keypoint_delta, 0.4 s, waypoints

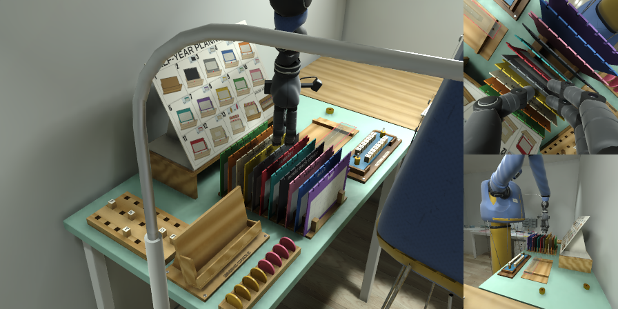R 125 656 1072, -1 100 9, 0 9 -100, 20, tips 0 -22 177, 15 20 178, -15 20 178. Base. Camera 856, 0 56 83, 100 0 0

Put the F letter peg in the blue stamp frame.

R404502439469503477510500500t500500500i500500500m500500500 B500500501
